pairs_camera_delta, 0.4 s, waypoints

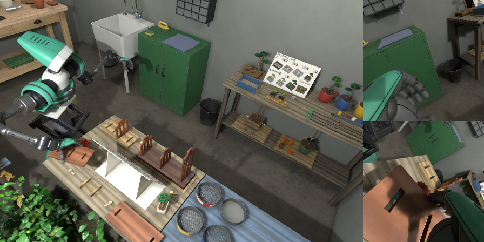R -638 186 1351, 17 76 63, 26 -65 71, 96, tips 17 -20 120, 21 114 119, 4 111 122, -13 111 120, -28 102 104. L -465 -467 2100, 29 75 60, -64 62 -46, 29, tips 15 -24 124, 21 -69 125, 4 -69 125, -12 -69 122, -28 -72 109. Base. Camera 2112, 9 -72 -69

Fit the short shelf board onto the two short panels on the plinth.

R: position x=-10 y=-91 z=+51 rotation rx=+1.4 ry=-10.6 rz=-10.1 thumb thumb_x=-2 thumb_y=+14 thumb_z=+4 index index_x=+0 index_y=-9 index_z=+3 middle middle_x=+0 middle_y=-9 middle_z=+1 ring ring_x=+0 ring_y=-6 ring_z=+2 little little_x=+0 little_y=+0 little_z=+0 | L: position x=+0 y=+0 z=+0 grip=+1 thumb thumb_x=+0 thumb_y=+0 thumb_z=+0 ring ring_x=+0 ring_y=+0 ring_z=+0 little little_x=+0 little_y=+0 little_z=+0 | base forward=+0 left=+0 turn_left=+0.0
